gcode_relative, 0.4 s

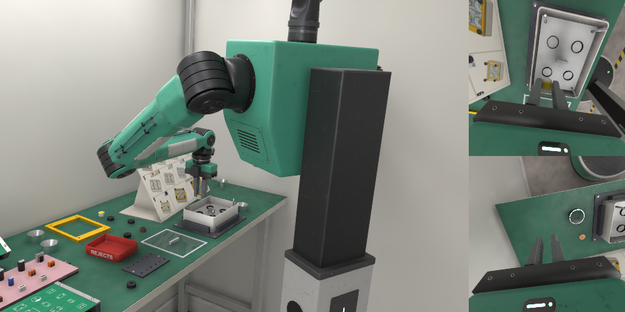R 625 -301 179, 0 0 -100, -49 87 0, 16. L 528 14 117, 0 0 -100, -87 -49 0, 20. Base. Camera -769 688 635, 82 -51 -24, -52 -85 6

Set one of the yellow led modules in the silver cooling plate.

T2 G91 G1 X-0.6 Y1.2 Z-23.9 A0.0 B0.0 C0.0 S0.0
